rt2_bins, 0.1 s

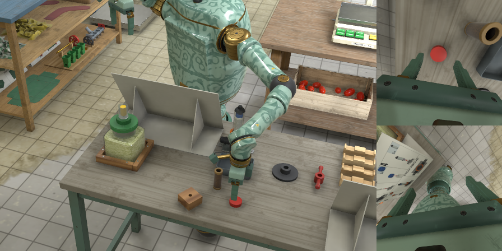R 400 -98 1173, 0 0 -100, 0 -100 0, 110. L 440 627 865, 0 -1 -100, -81 -59 1, 66. Base. Camera 1358 1439 2009, -53 -61 -59, -77 63 3

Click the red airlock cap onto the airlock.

0 128 128 128 128 128 128 0 128 128 127 128 128 128 102 128 128 128
